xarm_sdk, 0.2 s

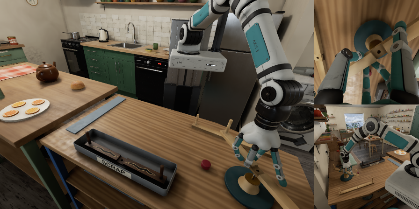R 664 219 99, 5 1 -100, 38 -92 0, 26, tips 0 -23 146, 97 -32 142, 12 16 146, -13 16 146, -89 -29 145. Camera 1040 -64 510, -85 -10 -52, -15 99 4
arm.set_servo_cartesian([663.9, 219.1, 99.5, 179.8, -2.8, 22.6])
arm.set_gripper_position(142)
arm.move_thumb(0.0, -23.5, 146.5)
arm.move_index(97.3, -31.8, 141.7)
arm.move_middle(12.5, 15.7, 145.8)
arm.move_ring(-12.6, 15.6, 146.1)
arm.move_little(-89.2, -28.9, 144.7)

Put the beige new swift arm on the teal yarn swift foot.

arm.set_servo_cartesian([664.6, 216.6, 100.3, 180.0, -3.4, 23.1])
arm.set_gripper_position(60)
arm.move_thumb(0.0, 9.6, 123.5)
arm.move_index(99.6, -32.5, 140.0)
arm.move_middle(17.5, -9.3, 134.4)
arm.move_ring(-18.6, -9.3, 135.2)
arm.move_little(-89.3, -28.8, 144.6)
